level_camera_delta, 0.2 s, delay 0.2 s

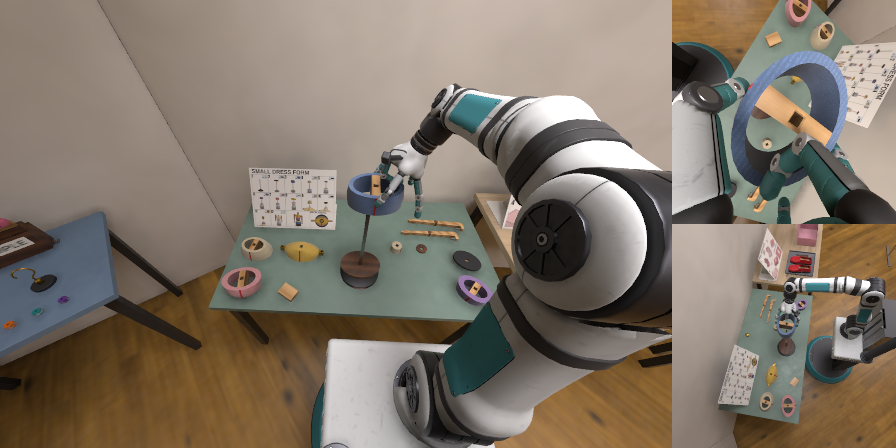R 139 421 500, -42 91 5, 35 11 93, 155, tips 0 -72 146, -20 7 93, 37 56 153, -69 95 129, -112 -36 129. Base. Camera 897, 0 76 66, 100 0 0

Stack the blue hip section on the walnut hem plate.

R489505501500497500485t500506500i500500500m496490501r500500500l500500501
